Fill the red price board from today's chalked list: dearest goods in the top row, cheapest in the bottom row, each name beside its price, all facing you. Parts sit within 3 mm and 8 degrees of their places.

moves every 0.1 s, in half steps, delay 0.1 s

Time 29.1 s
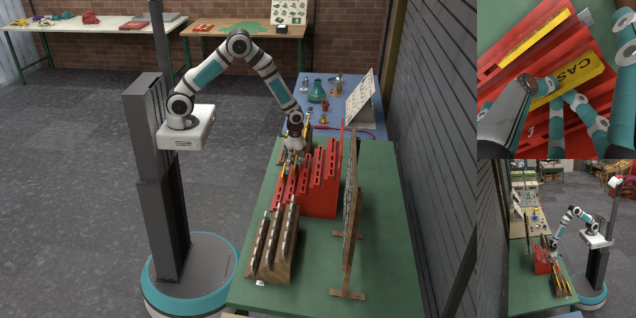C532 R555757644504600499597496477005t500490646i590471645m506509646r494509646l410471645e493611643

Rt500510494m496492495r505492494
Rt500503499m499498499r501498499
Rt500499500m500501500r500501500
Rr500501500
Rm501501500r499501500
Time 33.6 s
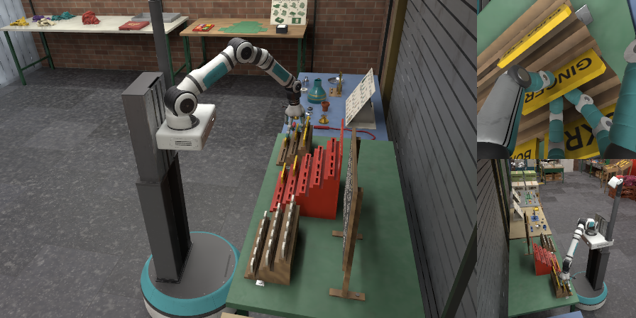C532 R568757729510599498597489477019t500483647i613463629m510514647r490514647l387464629e494632685

Rt500506499m496495499r504495499
Rt500506499m496495499r504495499
Rt500504500m496495499r504495499
Rt500503498i499500501m497496498r503496498
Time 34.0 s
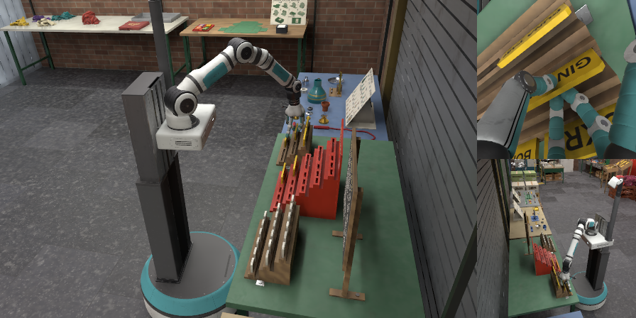C532 R568757729510599498597489477008t500488647i613463629m507510647r493510647l387464629e494632685

Rt500509494i497501503m494493494r505493494l503501502
Rt500514490i494502506m492489491r508489491l506502505
Ri492503507l506502505
R498494499t500514491i493502506m492490492r508490492l506502505
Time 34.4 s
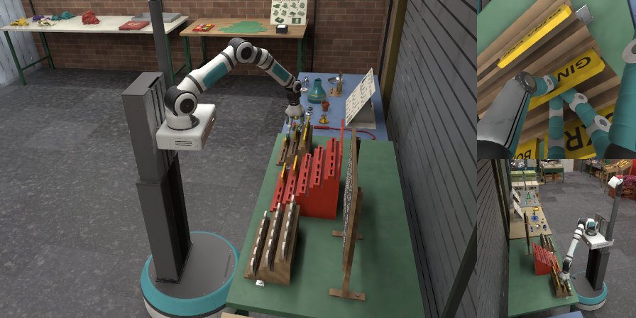C532 R567757729510599498597490477005t500489646i610464631m506508647r494508647l390465632e494632685

R498482499t500514492i494502505l506502505
R498470499i494502504l506502505
R498460496m492490493l506502504
R498452493l507502504
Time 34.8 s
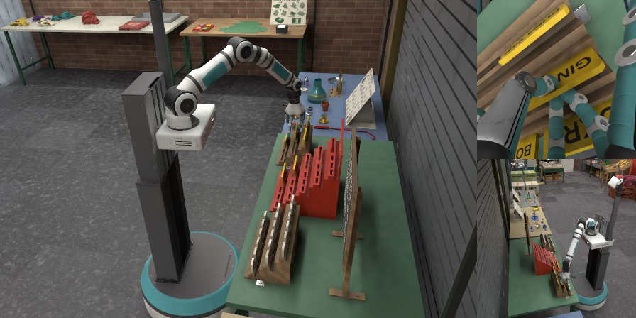C532 R568754729510599498597489477005t500489646i602467638m506508646r494508646l397467638e493630685

R499434487i495502503l505501503
R499420474i494502504l506502503
R498418449500500503500l506502503
R497424426
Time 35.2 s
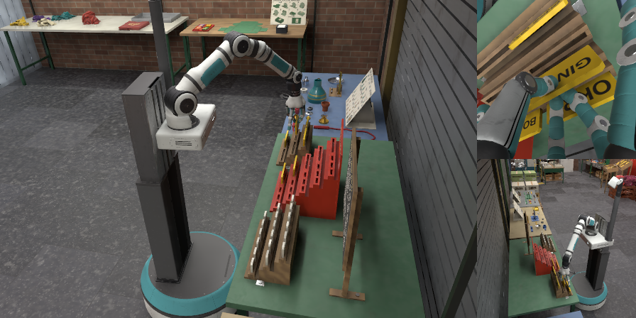C532 R568741726510599498597489477005t500489646i597469642m506508647r494508646l404469642e490622681

R500442408l505501502
R499458400
R499472393500500503500
R500478391
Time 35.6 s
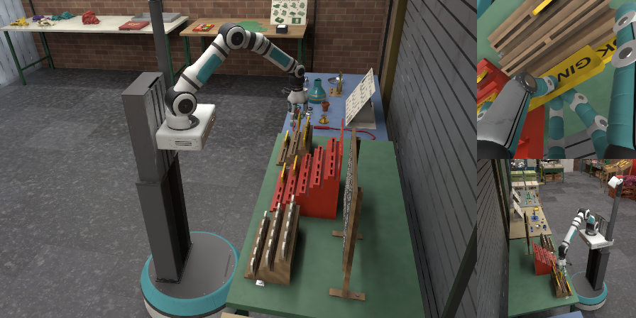C532 R568729708509600498597491477005t500489646i594470644m506508647r494508646l410471645e485610670

R499482390500500503500
R499484390
R499484390499500502500
R499482390499500502500
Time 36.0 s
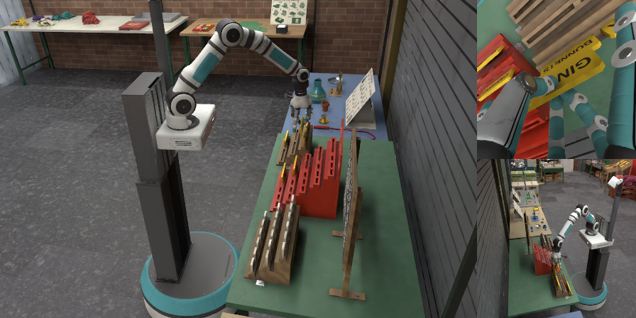C532 R568725685508600499597492477005t500489646i594470644m506508647r494508646l411471645e483604659

R499482390500500503500
R499484390
R499494390499500502500
R500506396499500502500
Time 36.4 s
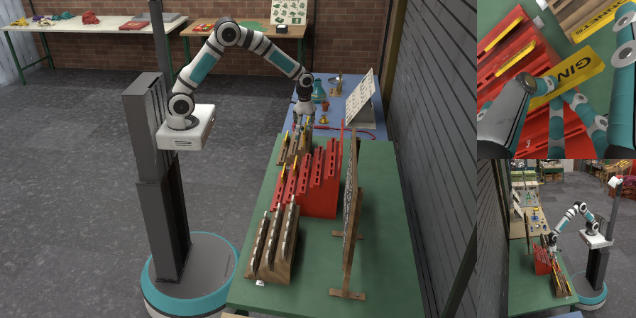C532 R568722661506600500597494477005t500489646i594470644m506508647r494508646l411471645e482601649

R499532410
R500552433499500502500
R498556462
R497546483
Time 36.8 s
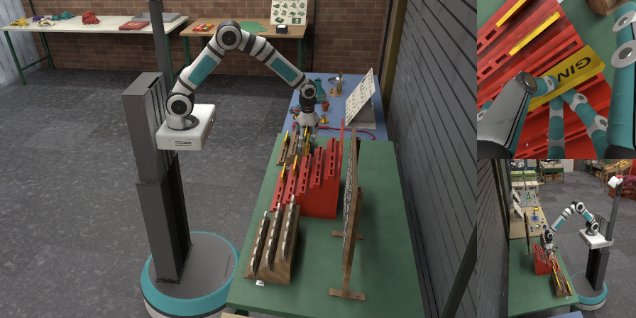C532 R569728642505600500597495478005t500489646i594470644m506508647r494508646l411471645e485603642

R496534495
R498522499
hold
R498500499
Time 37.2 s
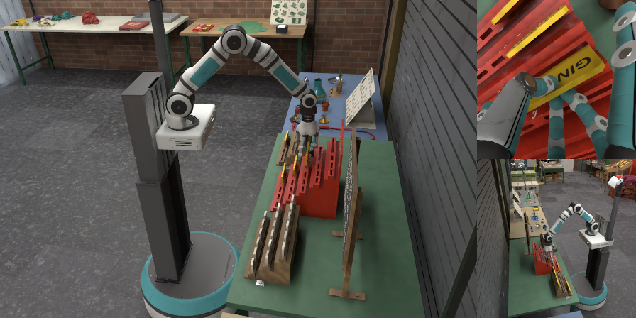C532 R569737640505600499597495478005t500489646i594470644m506508647r494508646l411471645e489607641

hold
hold
R497498498
R497502498502500501500
R497506498503500502500
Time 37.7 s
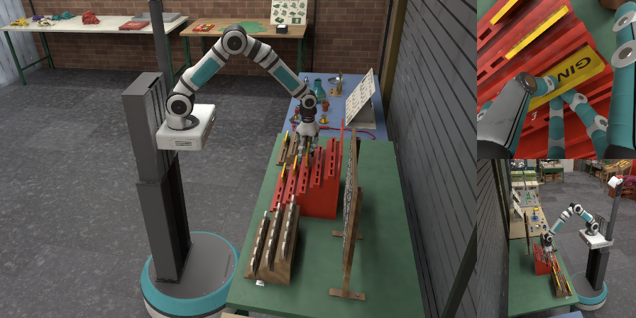C532 R569737640505600499597495478005t500489646i594470644m506508647r494508646l411471645e489607641

R497510498
R497510498
R498510499
R498508499
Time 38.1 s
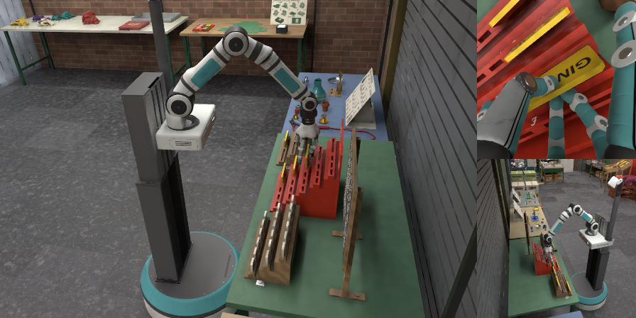C532 R569740640503600500597497478005t500489646i594470644m506508647r494508646l411471645e490608641

R498508499
R497508498
R497510498
R497510498m491489492r508491493
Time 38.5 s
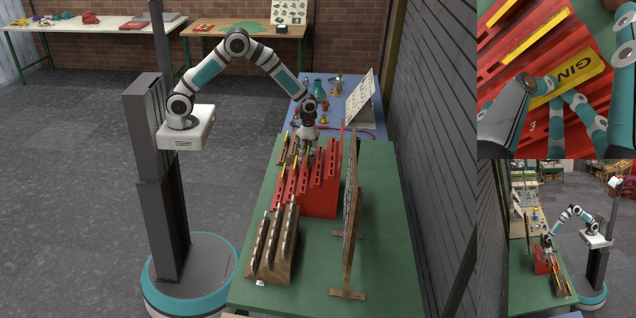C532 R569742640504600500597497477005t500489646i594470644m506508647r494508646l411471645e492610641

R498510499
R498506499
hold
hold
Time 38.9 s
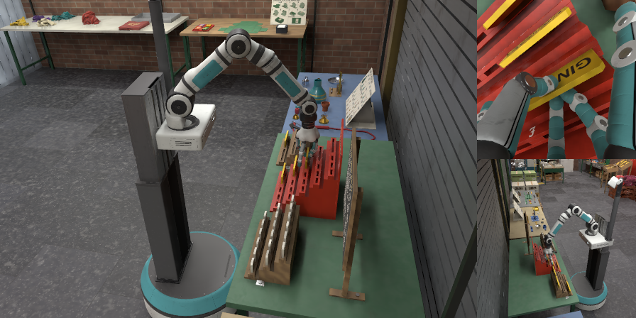C532 R569744640503600500597497477005t500489646i594470644m506508647r494508646l411471645e493611641

Rt500510494m494493494r506493495
Rt500503499m498498499r502498499
Rt500499500m500501500r500501500
hold
Rt500499499m500500499r500500499
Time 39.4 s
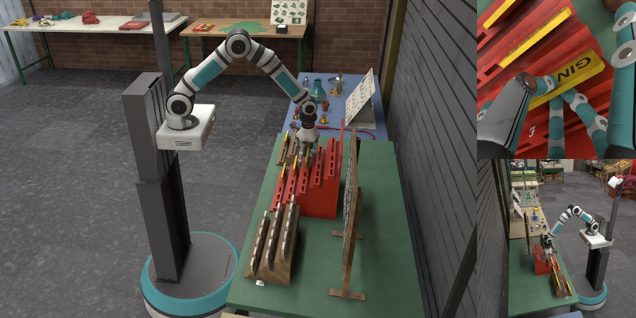C532 R569744640504600500597497477007t500488647i594470644m507509647r493509647l411471645e493611641

Rm501500499r499501499
Rt500497499m502502499r498502499
Rt500495500i507498495m503504500r497504500l491497495
Ri513496491l487496492
Rt500498500i514495490l483495490
